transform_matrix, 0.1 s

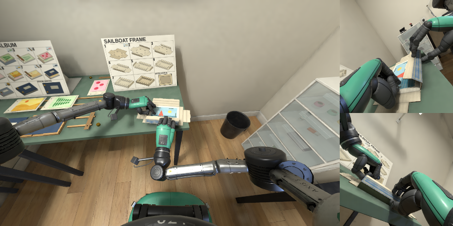R 466 35 30, 87 -7 -49, 49 -5 87, 17, tips 15 31 125, 21 62 126, 4 63 126, -12 62 122, -28 65 109. L 545 99 9, 3 -53 -85, -24 82 -52, 0, tips 21 -44 80, 17 -52 126, 6 -44 74, -10 -40 66, -23 -39 59. Base. Head 1 41. Camera 153 1 490, 63 1 -77, 1 -100 0
right matrix: 0.088 0.490 0.867 0.466 0.996 -0.048 -0.074 0.035 0.006 0.870 -0.492 0.030; gripper: 0.017; thumb: 0.015 0.031 0.125; index: 0.021 0.062 0.126; middle: 0.004 0.063 0.126; ring: -0.012 0.062 0.122; little: -0.028 0.065 0.109
left matrix: -0.969 -0.245 0.035 0.545 -0.225 0.816 -0.533 0.099 0.102 -0.524 -0.846 0.009; gripper: 0.000; thumb: 0.021 -0.044 0.080; index: 0.017 -0.052 0.126; middle: 0.006 -0.044 0.074; ring: -0.010 -0.040 0.066; little: -0.023 -0.039 0.059
base: 0.000 0.000 0.000
head: 0.013 0.716

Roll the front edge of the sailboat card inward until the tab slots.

right matrix: 0.088 0.543 0.835 0.472 0.996 -0.055 -0.069 0.035 0.008 0.838 -0.545 0.030; gripper: 0.015
left matrix: -0.968 -0.248 0.025 0.544 -0.224 0.822 -0.523 0.097 0.109 -0.513 -0.852 -0.002; thumb: 0.021 -0.045 0.080; index: 0.015 -0.057 0.126; middle: 0.006 -0.044 0.075
head: 0.015 0.716
